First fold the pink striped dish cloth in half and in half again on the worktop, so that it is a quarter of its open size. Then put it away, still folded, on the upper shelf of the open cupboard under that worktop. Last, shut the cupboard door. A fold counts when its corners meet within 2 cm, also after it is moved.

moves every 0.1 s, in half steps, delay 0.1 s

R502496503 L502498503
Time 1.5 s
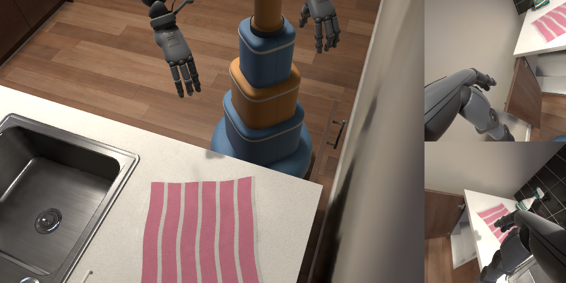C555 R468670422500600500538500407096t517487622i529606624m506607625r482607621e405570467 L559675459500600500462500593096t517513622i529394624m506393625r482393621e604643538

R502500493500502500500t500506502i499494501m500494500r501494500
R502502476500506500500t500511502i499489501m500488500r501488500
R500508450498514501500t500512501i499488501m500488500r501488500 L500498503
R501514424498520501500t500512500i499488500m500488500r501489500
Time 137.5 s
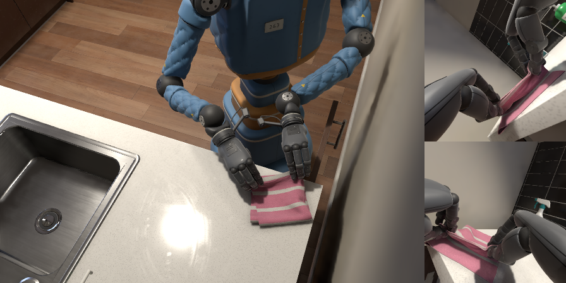C555 R513715362547575453512442419000t515535624i524548624m506548625r487548620e445722463 L539716367514562423510577564000t515464625i524450625m506449625r487452621e598692467

R505472486
R503478490
hold
R498492501
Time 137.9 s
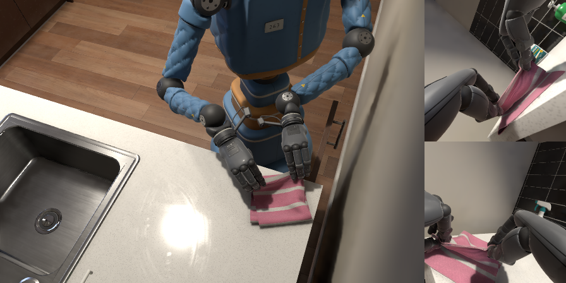C555 R514711359547575454512442419000t515535624i524548624m506548625r487548620e446721458 L539716367514562423510577564000t515464625i524450625m506449625r487452621e598692467

L502498503
hold
R498494501 L504496502
R499488496 L503490498
R500482490 L503480490
R498472484 L503468480
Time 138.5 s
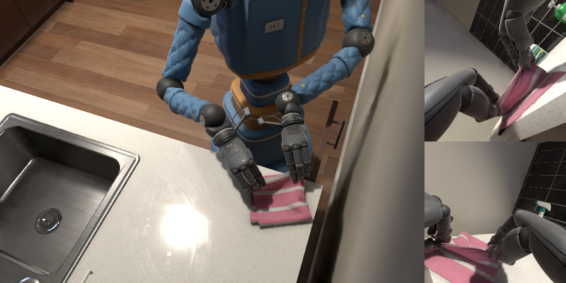C555 R514710358547575453512442419000t515535624i524548624m506548625r487548620e446720456 L539715366514562423510577564000t515464625i524450625m506449625r487452621e597691467

R499464478 L504458475
R500460473 L503456470
R500460473 L503456470500502500500
R500462473 L503460470
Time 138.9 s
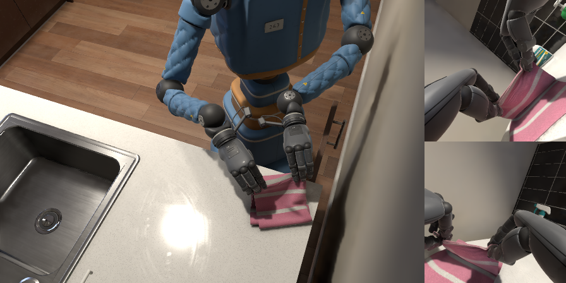C555 R514704353547575453512442419000t515535624i524548624m506548625r487548620e447717451 L539708361514562423510577564000t515464625i524450625m506449625r487452621e595687465

R501468474 L502468473500502500500
R500486490
R498508511 L502500503
R498524527 L500514517
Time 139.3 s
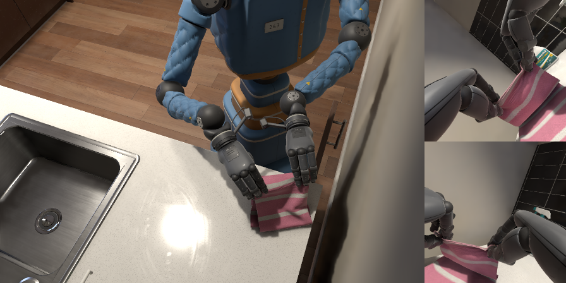C555 R514699348547575453512442419000t515535624i524548624m506548625r487548620e447714447 L539702355513563423511576564000t515464625i524450625m506449625r487452621e592683464

R496532535 L501520524498498501500
R496536535 L500522527e506514505
R498536534 L499524526e506512505
R498532531 L500526523
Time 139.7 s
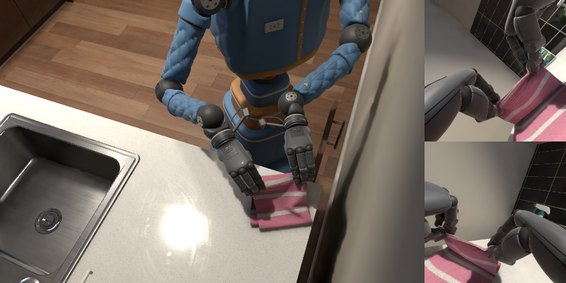C555 R513707355547575453512442419000t515535624i524548624m506548625r487548620e445718455 L539707359513562423510577563000t515464625i524450625m506449625r487452621e594687465

R499528528 L500524523
R500522523 L500518517
R500514517 L501512514
R502506509
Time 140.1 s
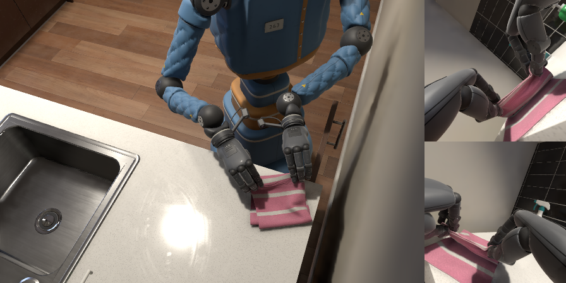C555 R512713360547575453512442419000t515535624i524548624m506548625r487548620e445721461 L539713363513562423510577563000t515464625i524450625m506449625r487452621e595690466

L501498504
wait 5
L501496502
hold
hold
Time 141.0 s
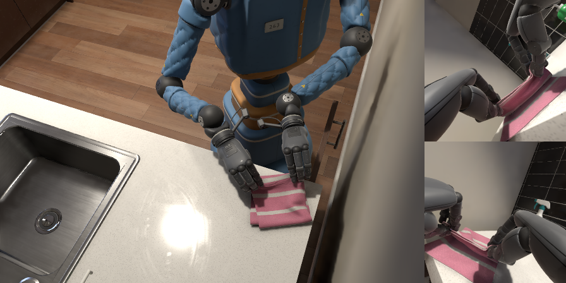C555 R513714360547575453512442419000t515535624i524548624m506548625r487548620e445721461 L539713363513562423510577563000t515464625i524450625m506449625r487452621e595690466

hold
R501500504 L501500504
R501504504 L500502507
R501508504 L498506511
R501510504 L498508511
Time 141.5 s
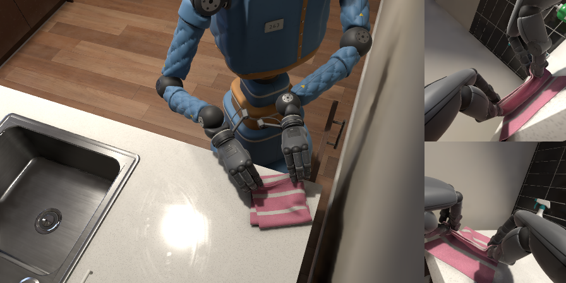C555 R512715360547575453512442419000t515535624i524548624m506548625r487548620e445721461 L538714364513562423510577563000t515464625i524450625m506449625r487452621e595691467

R501510504 L500508510
R501506502 L500504507
hold
hold
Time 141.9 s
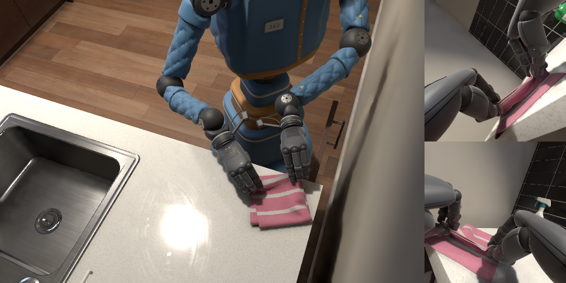C555 R512717360547575453512442419000t515535624i524548624m506548625r487548620e445722463 L538716365513562423510577563000t515464625i524450625m506449625r487452621e595692467

L501496504
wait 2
Rm500496498 Li499508497
Rt502509497i500500499m500502499r499506501 Lt502492497i500502499m500498500r499494501
Rt502497499i501513501m500514500r499514501 Lt502505499i501489501m500488501r498483502
Rt501488499i502519501m500519501r498518501 Lt501513499i502480500m500486500r498480501
Rt501485500i502521500m500514500r498519500 Lt501515500i502484499m500484500
